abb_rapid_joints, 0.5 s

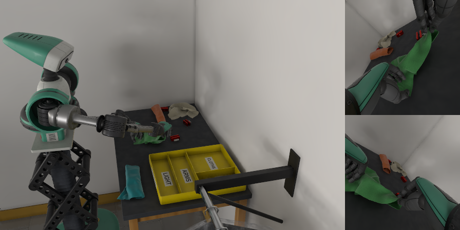R joints 86 27 -117 79 4 6 83, 552 42 84, 19 35 -92, 45 80 40, 0, tips 15 42 125, 22 54 126, 4 52 126, -13 47 122, -27 49 109. L joints 5 13 -36 115 -25 -98 68, 405 127 29, 1 3 -100, -79 -61 -3, 27, tips 15 -26 125, 21 -67 126, 4 -68 126, -13 -68 121, -27 -70 109. Torso joints 345. Base. Camera 319 -1562 1069, 16 87 -47, 98 -19 -3
T_ROB_R: MoveAbsJ [86.2,26.8,-117.0,79.4,4.1,6.2,83.1], vmax, fine, tool0;
T_ROB_R: g_MoveTo 0.0;
T_ROB_R: Set_thumb [14.8,41.8,125.1];
T_ROB_R: Set_index [21.6,53.7,126.2];
T_ROB_R: Set_middle [4.0,52.5,125.8];
T_ROB_R: Set_ring [-12.7,47.0,122.0];
T_ROB_R: Set_little [-27.2,49.1,109.5];
T_ROB_L: MoveAbsJ [5.4,13.2,-35.5,114.5,-24.7,-97.9,68.4], vmax, fine, tool0;
T_ROB_L: g_MoveTo 27.2;
T_ROB_L: Set_thumb [14.9,-25.6,124.5];
T_ROB_L: Set_index [20.8,-67.5,125.8];
T_ROB_L: Set_middle [3.7,-68.1,125.6];
T_ROB_L: Set_ring [-12.8,-68.3,121.3];
T_ROB_L: Set_little [-27.4,-70.1,109.1];
Set_torso [344.7];
Set_base [0.0,0.0,0.0];

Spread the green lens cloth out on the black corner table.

T_ROB_R: MoveAbsJ [86.1,26.7,-117.0,79.4,4.1,6.2,83.1], vmax, fine, tool0;
T_ROB_R: Set_thumb [17.2,62.2,117.1];
T_ROB_R: Set_index [20.2,41.5,121.5];
T_ROB_R: Set_middle [4.5,46.0,122.6];
T_ROB_R: Set_ring [-12.7,47.8,121.9];
T_ROB_R: Set_little [-27.1,49.1,109.5];
T_ROB_L: MoveAbsJ [4.6,13.7,-35.2,113.2,-24.6,-95.8,69.1], vmax, fine, tool0;
T_ROB_L: g_MoveTo 27.1;
T_ROB_L: Set_thumb [15.1,-25.1,124.6];
T_ROB_L: Set_index [21.2,-67.6,126.1];
T_ROB_L: Set_middle [3.7,-68.2,125.6];
T_ROB_L: Set_ring [-12.9,-68.0,121.2];
T_ROB_L: Set_little [-27.5,-70.1,109.1];
